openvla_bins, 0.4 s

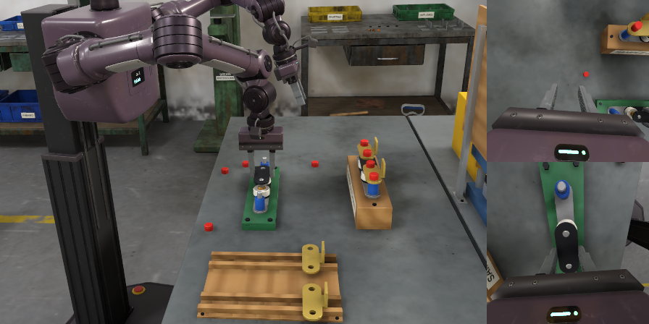R 49 28 1409, 4 91 41, -100 0 10, 39. L 172 -188 1606, 37 87 33, -15 41 -90, 41. Base. Camera 684, -4 -91 -41

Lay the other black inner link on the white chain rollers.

128 133 130 128 128 128 69 128 128 128 128 128 128 94 128 128 128
